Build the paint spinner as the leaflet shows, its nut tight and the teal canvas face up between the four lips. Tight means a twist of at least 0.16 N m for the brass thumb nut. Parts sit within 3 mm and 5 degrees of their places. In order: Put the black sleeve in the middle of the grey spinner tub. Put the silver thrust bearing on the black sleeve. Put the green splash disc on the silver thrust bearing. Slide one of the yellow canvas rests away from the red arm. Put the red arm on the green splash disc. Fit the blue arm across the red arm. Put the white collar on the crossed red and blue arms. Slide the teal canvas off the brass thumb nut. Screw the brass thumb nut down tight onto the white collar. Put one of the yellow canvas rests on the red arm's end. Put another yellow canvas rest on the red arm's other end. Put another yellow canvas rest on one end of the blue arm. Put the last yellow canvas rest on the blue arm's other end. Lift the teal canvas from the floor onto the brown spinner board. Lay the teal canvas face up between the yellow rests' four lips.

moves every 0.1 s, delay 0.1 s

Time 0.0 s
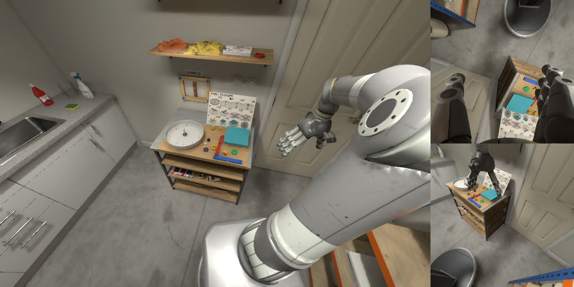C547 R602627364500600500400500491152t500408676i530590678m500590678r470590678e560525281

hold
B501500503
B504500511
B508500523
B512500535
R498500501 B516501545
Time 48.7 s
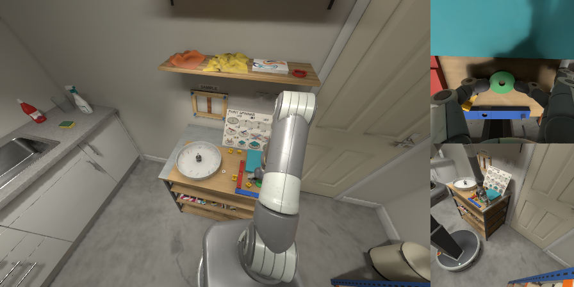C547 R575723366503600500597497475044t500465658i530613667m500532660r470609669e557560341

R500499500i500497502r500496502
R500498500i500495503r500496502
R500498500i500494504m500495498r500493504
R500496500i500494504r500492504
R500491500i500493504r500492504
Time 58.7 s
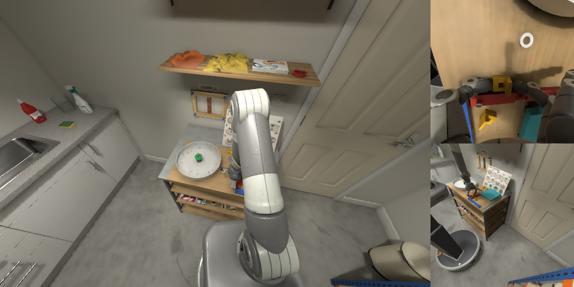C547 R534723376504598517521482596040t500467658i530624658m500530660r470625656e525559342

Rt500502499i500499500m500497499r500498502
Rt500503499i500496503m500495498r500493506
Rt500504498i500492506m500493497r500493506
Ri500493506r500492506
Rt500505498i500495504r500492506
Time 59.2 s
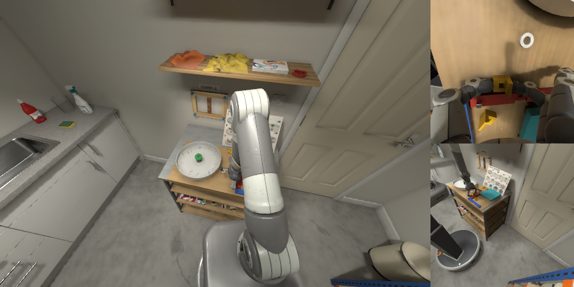C547 R534724376504598517521482596028t500472657i530614666m500524659r470619662e525559342

Ri500497502m500494498r500492506
R500499500i500497502r500492505
Rr500492505
Ri500497502r500492505
Rt500505498r500492505
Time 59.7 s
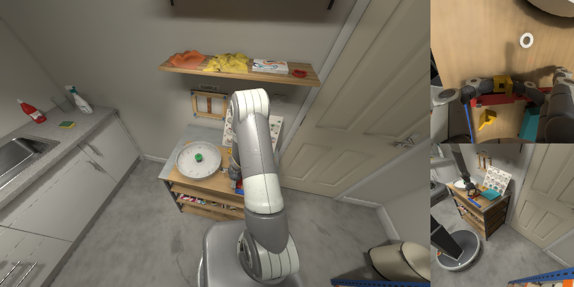C547 R534724376504598517521482596028t500473657i530609669m500524659r470607670e525559342

Rr500492505
R500499500
R498495499r500495502
R495492498
R487494496
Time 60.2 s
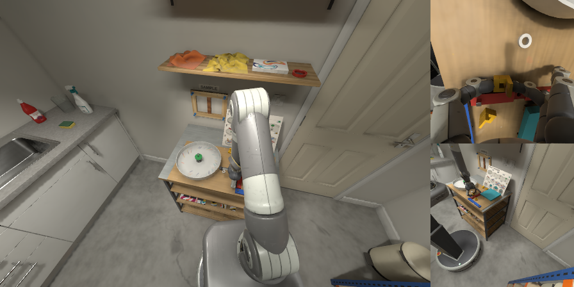C547 R533722376504598518521482596028t500473657i530607671m500524659r470599675e525558341

R478497494r500496501
R475500493
R477502493
R486506496
R495508499
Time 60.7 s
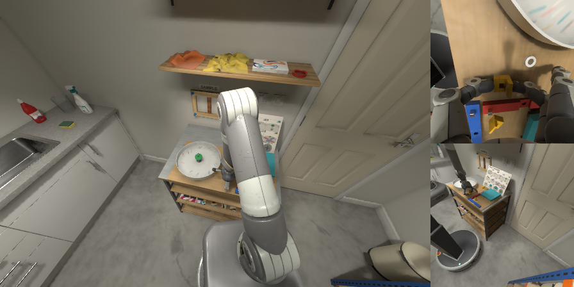C547 R522722372504598517521482596028t500473657i530607671m500524659r470594676e516557338

hold
R501502500
hold
hold
hold
R500499500t500502499m500497499
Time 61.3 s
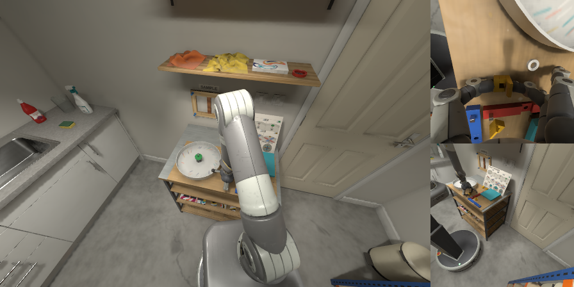C547 R522724372504598517521482596028t500473657i530607671m500524659r470594676e514559339

Rt500499500m500499500
Rt500498500m500501500
Rt500497500m500503500
Rt500496500m500504499
Rt500495500i500505497m500505500r500509496
Ri500510493r500519490
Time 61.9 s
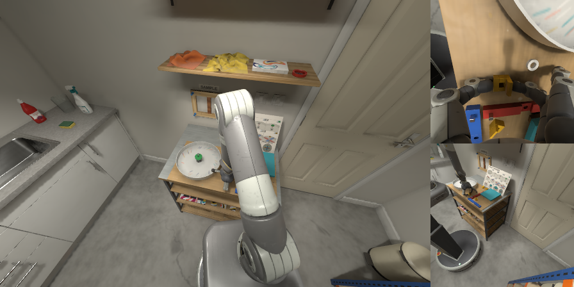C547 R521723372504598517521482596033t500470657i530607671m500527659r470594676e514559339

Ri500513490m500503501
Ri500512491r500516489
R500496499i500508493r500513490
R500489499i500505496r500511492
R500479500i500504496
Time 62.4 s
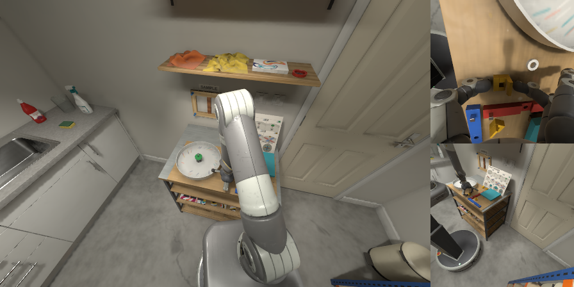C547 R521723372504598517521482596041t500466657i530620661m500531660r470617663e514558338

R500470501r500503497
R500466500i500502498
R500467499r500501499
R500474500r500503497
R501483500r500503497
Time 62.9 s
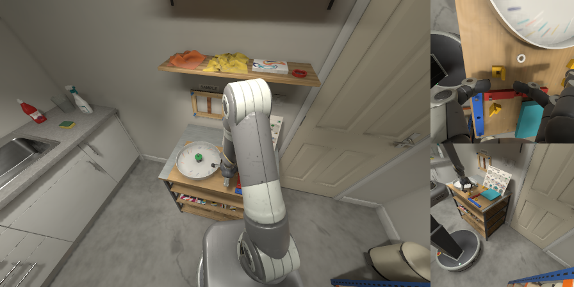C547 R521707372504598518521482596042t500466657i530624657m500531660r470620661e520546328

R500492500r500505496
Rr500503497
hold
Rr500504496
Rr500503497
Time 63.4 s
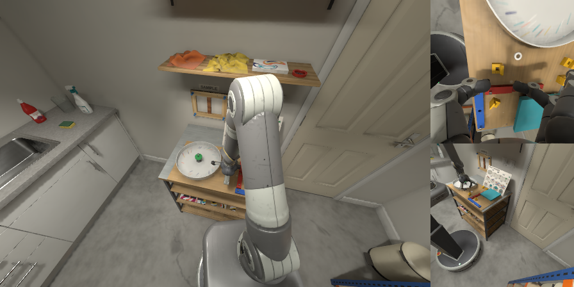C547 R521702372504598517521482596042t500466657i530625657m500531660r470620661e522542324

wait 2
Rt500498503i500498501m500503503r500502498
Rt500491511i500491507m500515512r500495503
Rt500466520i500479515m500536519r500489507
Rt500450516i500476515m500545515r500482511
Rt500454508i500475514m500538507r500480510
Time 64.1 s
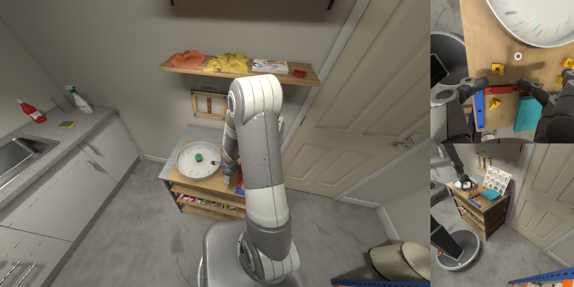C547 R521703372504598517521482596069t500455669i530616664m500548672r470611668e522542324

hold
Rt500486497m500509499
Rm500506498
Rt500498499m500505499
R501500500500498500500t500507500i500490501m500493500r500492500
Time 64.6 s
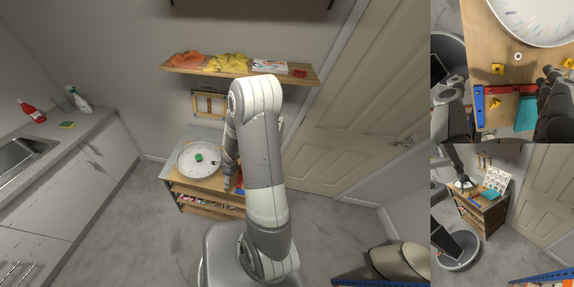C547 R521703372504598517521482596152t500409676i530592677m500587679r470590678e522542324

R503501500499494500500t500512500i500486501m500488500r500488500
R504501500499492501500t500511500i500488500
R505501501499490501500t500509499i500489499m500490499r500490499
R506502500499489500500t500507499i500489499m500489499r500490499
R505502500499490500500t500507500i500488500m500489500r500489500e520502505
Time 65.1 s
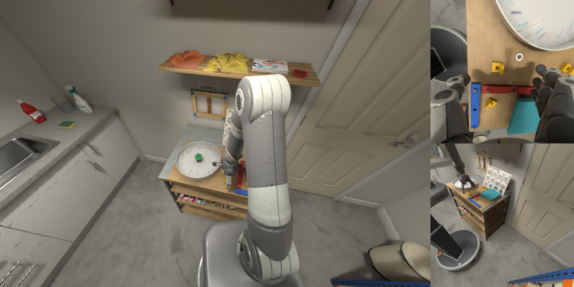C547 R523703372502599516510484598132t500420676i530576678m500576678r470577679e527543326

R505502500499490500500t500507500i500487500m500488500r500489500e521502504
R506502500498489500500t500507500i500487500m500487500r500488500e518502504
R505502500498489500500t500508500i500488500m500488500r500489500
R505502500499490500500t500509500i500487500m500488500r500488500
R505502500499490500500t500509499i500488500m500488500r500488500
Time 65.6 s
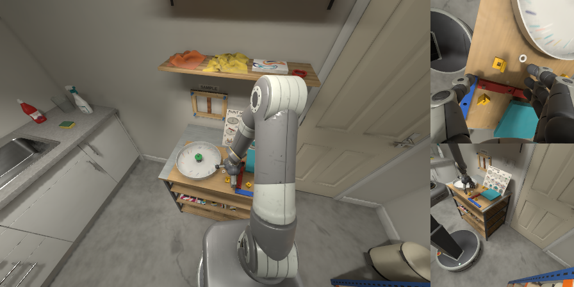C547 R526704372499599514489486598103t500430676i530556678m500557678r470559678e537544328

R505501500499489500500t500510500i500488500m500488500r500488500
R505501501499489500500t500511500i500488500m500488500r500488500
R505502501499490500500t500511500i500488500m500488500r500488500
R506502500499490500500t500511500i500488500m500488500r500488500
R505502499498490500500t500511500i500495500m500490500r500488500
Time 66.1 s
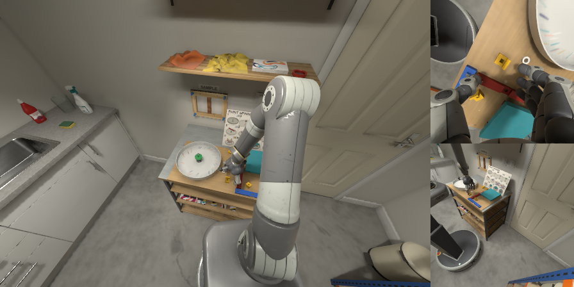C547 R529705372497599512469488594072t500444676i530538678m500539678r470542678e545545329

R505502500498489500500t500512500i500495500m500495500r500495500
R505502501499489499500t500512500i500496500m500497500r500495500
R505501501499490499500t500512500r500497500
R505501500499490500500t500512500i500498500
R506502500499489500500t500502499i500498500m500498500r500497500
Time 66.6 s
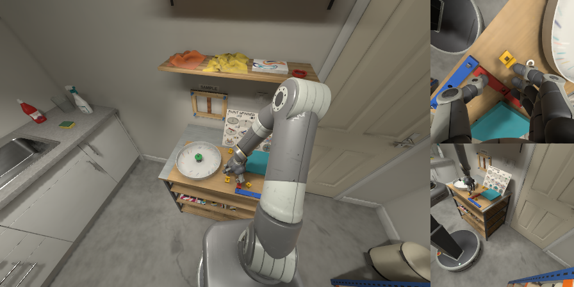C547 R531706372496600508450491586046t500460676i530529678m500530678r470531678e552547330

R505502500499490499500t500503500i500500501m500499500r500499500
R504502500499490499500t500502500i500499500r500499500
R505502500499489499500t500506499i500498499m500498499r500498499
R506501500499489500500t500501500i500500499m500500501r500500499
R505501500499490500500t500502500i500501500m500501500r500501500
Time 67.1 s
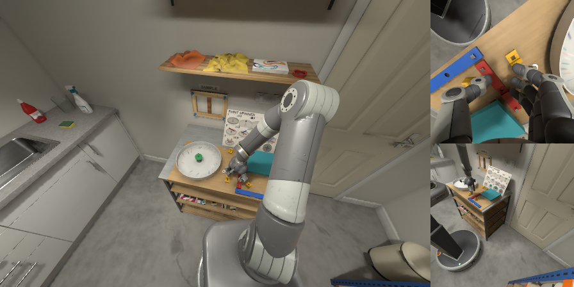C547 R534707372496600505433493574038t500467676i530528678m500528678r470528678e558549331

R504502500499490499500
R505502500500489499500
R505502500500489499500
R505502500499490499500
R505502500499490499500
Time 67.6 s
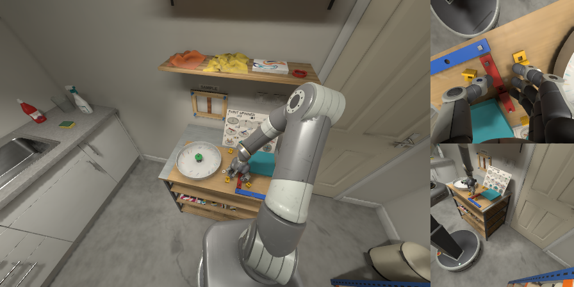C547 R537708372496600503419495559037t500469676i530529678m500529678r470529678e562551331

R505501501499489499500
R505501500499489499500
R505502500500490499500
R505502500500490498500
R504502500500489498500
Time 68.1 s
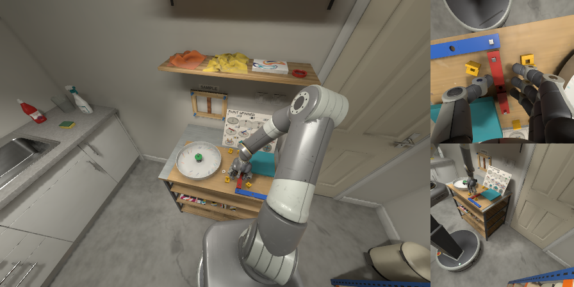C547 R540709373497600501409497541037t500469676i530529678m500529678r470529678e566553332

R504502500499489499500
R505501500499490499500
R504501500500493499500
hold
hold
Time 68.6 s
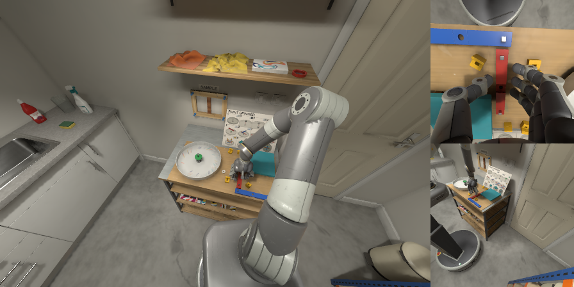C547 R542710372500600500403500524037t500469676i530529678m500529678r470529678e567554332

hold
hold
hold
R500505500
R500511499
R500518499
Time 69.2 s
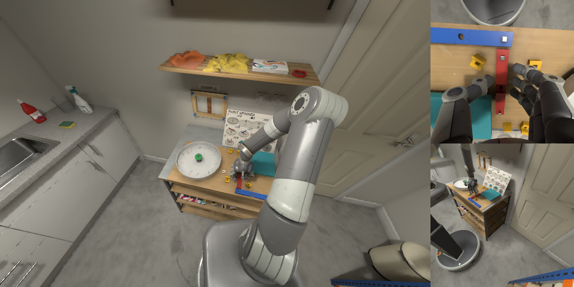C547 R542711373500600500403500524037t500469676i530529678m500529678r470529678e567555333

R500521500e499515513
R500517501
R500511500
R500505499
hold
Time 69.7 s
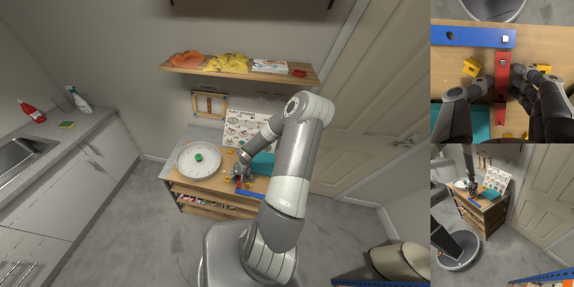C547 R542720372500600500403500524037t500469676i530529678m500529678r470529678e566561338

R500501500
hold
hold
Rt500508500i500492500m500492500r500492500
Rt500503499i500499500m500499500r500499500
Rt500512497i500495499m500495499r500494499
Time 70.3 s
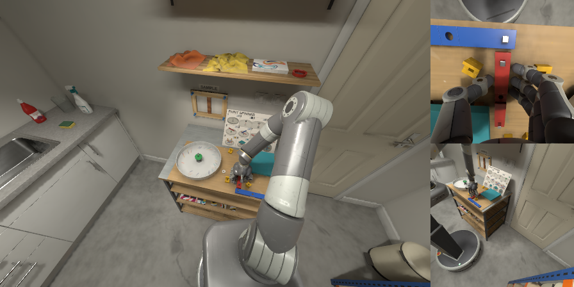C547 R542720372500600500403500524032t500471676i530526678m500526678r470526678e565561339

Rt500520493i500491497m500491497r500490497
Rt500521493i500489497m500489497r500489497
Rt500518493i500489497
Ri500489497m500489497r500489497
hold
Ri500489497m500490497
R500496500
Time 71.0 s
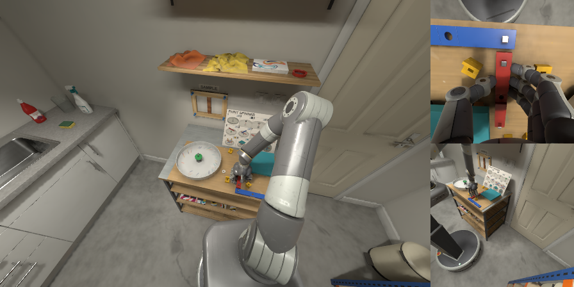C547 R542720372500600500403500524024t500476675i530524677m500524677r470524677e566561339

R500489500
R499479500
R498470500
R490469504
R476476509
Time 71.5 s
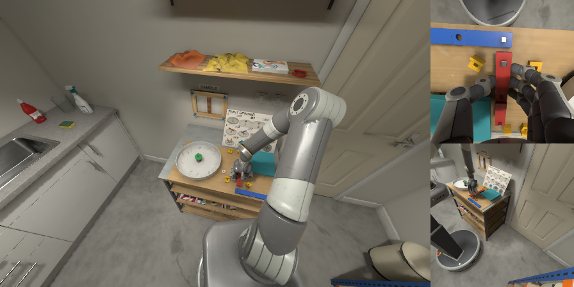C547 R541710373500600500403500524024t500476675i530524677m500524677r470524678e567555333

R463484513
R454486516
R451485517
R451485517501500501500
R450485517
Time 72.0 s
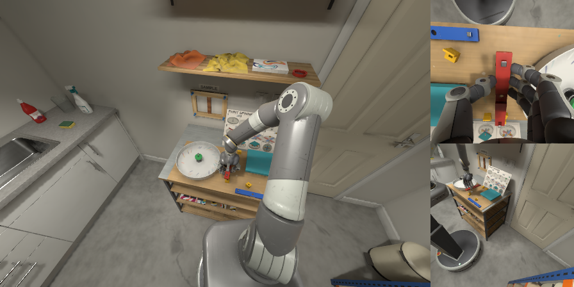C547 R519701380500600500403500524024t500476675i530524677m500524677r470524678e558552334

R451485517
R451485517e480507510
R451485517e480508510
R452485517501501501500e476507509
R451485517
